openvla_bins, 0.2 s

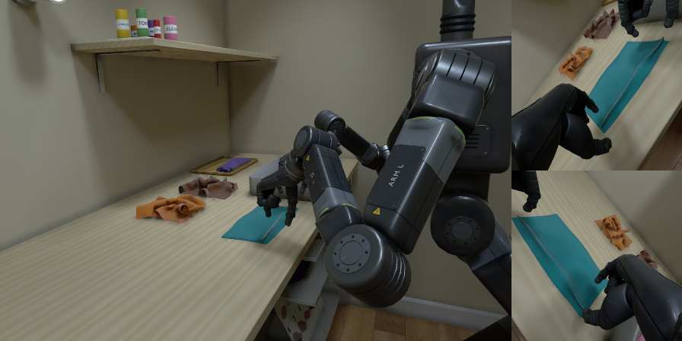R 106 56 1117, -3 98 21, -100 -2 -4, 31, tips 15 15 124, 15 78 126, 7 44 74, -10 40 66, -21 39 60. L 54 110 908, -4 96 27, 68 22 -69, 31, tips 15 -15 125, 15 -78 126, 6 -43 74, -10 -41 66, -21 -39 59. Base. Camera 1191, -2 -97 -24

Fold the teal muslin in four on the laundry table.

117 126 129 128 104 120 82 128 128 128 128 128 128 128 128 128 128 128 128 128 128 128 127 125 131 125 152 136 83 128 128 128 128 128 128 128 128 128 128 128 128 128 128 128 128 128 128
